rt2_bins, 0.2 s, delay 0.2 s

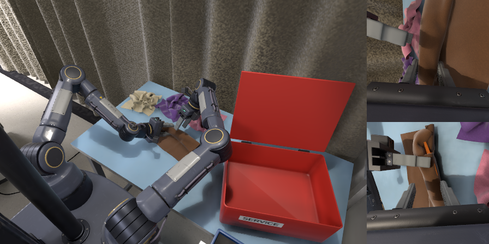R 551 -39 76, -39 31 -87, 88 -16 -45, 50. L 536 16 35, 81 -33 -49, -49 9 -87, 37. Base. Camera -66 -451 868, 59 38 -72, 54 -84 0

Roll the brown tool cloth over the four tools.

0 128 128 128 128 128 128 140 128 128 128 128 128 128 172 128 128 128
